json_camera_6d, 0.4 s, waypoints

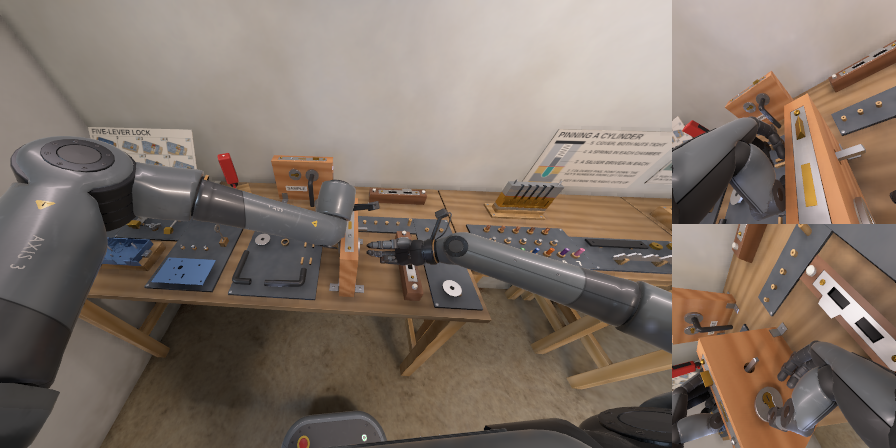R 105 65 629, -100 -5 2, 0 29 96, 38, tips 17 19 124, 26 74 124, 6 74 124, -13 40 66. L -10 4 668, 0 67 74, 26 71 -65, 12, tips 18 -25 108, 26 -64 108, 6 -43 75, -13 -40 66. Base. Camera 612, 0 -70 -71
{"right": {"position": [0.105, 0.065, 0.629], "rotation": [0.050, -0.955, 0.292, 0.003, 0.293, 0.956], "gripper": 0.038, "thumb": [0.017, 0.019, 0.124], "index": [0.026, 0.074, 0.124], "middle": [0.006, 0.074, 0.124], "ring": [-0.013, 0.040, 0.066]}, "left": {"position": [-0.010, 0.004, 0.668], "rotation": [0.966, -0.191, 0.174, 0.259, 0.714, -0.651], "gripper": 0.012, "thumb": [0.018, -0.025, 0.108], "index": [0.026, -0.064, 0.108], "middle": [0.006, -0.043, 0.075], "ring": [-0.013, -0.040, 0.066]}, "base": [0.000, 0.000, 0.000]}

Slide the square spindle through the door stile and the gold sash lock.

{"right": {"position": [0.105, 0.065, 0.629], "rotation": [0.050, -0.955, 0.294, 0.006, 0.294, 0.956], "gripper": 0.039, "thumb": [0.017, 0.019, 0.123], "index": [0.026, 0.074, 0.124], "middle": [0.006, 0.074, 0.124], "ring": [-0.013, 0.040, 0.066]}, "left": {"position": [-0.010, -0.001, 0.663], "rotation": [0.966, -0.191, 0.175, 0.259, 0.714, -0.651], "gripper": 0.009, "thumb": [0.018, -0.029, 0.108], "index": [0.025, -0.064, 0.108], "middle": [0.006, -0.043, 0.075], "ring": [-0.013, -0.040, 0.066]}, "base": [0.000, 0.000, 0.001]}
